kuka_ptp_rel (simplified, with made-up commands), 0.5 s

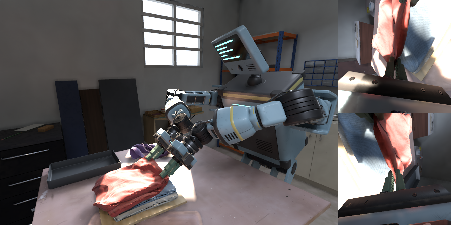R joints 121 20 -105 90 42 -68 1, 681 -81 985, 79 -5 -62, 61 -5 79, 7. L joints 129 14 -119 85 49 -52 2, 691 45 977, 78 -7 -63, -63 4 -78, 7. Torso joints 424. Base. Camera 976 518 1330, -53 -82 -22, -83 55 -2

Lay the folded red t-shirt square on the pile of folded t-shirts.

R: PTP_REL {A1 -1.22, A2 0.37, A3 0.04, A4 1.73, A5 1.73, A6 -1.18, A7 0.00}
R: GRIP(6.3)
L: PTP_REL {A1 -0.88, A2 0.59, A3 -0.02, A4 2.14, A5 1.60, A6 -1.03, A7 -0.18}
L: GRIP(5.8)
